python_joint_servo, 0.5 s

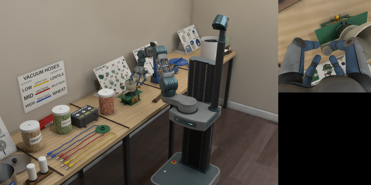R joints 88 34 33 85 -28 63 -35, -81 -569 139, 22 -7 -97, 45 -88 16, 45, tips 0 -31 157, 33 0 157, 0 33 157, -29 0 157. Torso joints 580. Base. Camera 1881 920 1280, -71 -54 -45, -60 80 -1
arm.servo_j([1.539, 0.594, 0.572, 1.487, -0.494, 1.093, -0.606])
arm.gripper.move(0.045)
arm.move_thumb(0.000, -0.031, 0.157)
arm.move_index(0.033, 0.000, 0.157)
arm.move_middle(0.000, 0.033, 0.157)
arm.move_ring(-0.029, 0.000, 0.157)
torso.move(0.580)
base.move(0.000, 0.000, 0.000)

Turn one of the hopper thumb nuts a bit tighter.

arm.servo_j([1.611, 0.472, 0.694, 1.286, -0.594, 1.272, -0.983])
arm.gripper.move(0.036)
arm.move_thumb(0.000, -0.026, 0.157)
arm.move_index(0.032, 0.000, 0.157)
arm.move_middle(0.000, 0.026, 0.157)
arm.move_ring(-0.026, 0.000, 0.157)
